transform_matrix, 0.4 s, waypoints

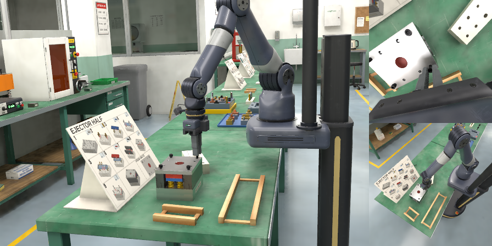R 323 336 127, 0 -1 -100, -22 -97 1, 12. Base. Camera 6 1712 531, 25 -95 -21, -97 -24 -5
matrix: 0.975 -0.223 0.002 0.323 -0.223 -0.975 -0.009 0.336 0.004 0.009 -1.000 0.127; gripper: 0.012
base: 0.000 0.000 0.000

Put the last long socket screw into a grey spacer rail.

matrix: 0.975 -0.223 0.003 0.323 -0.223 -0.975 -0.007 0.335 0.005 0.006 -1.000 0.120; gripper: 0.000
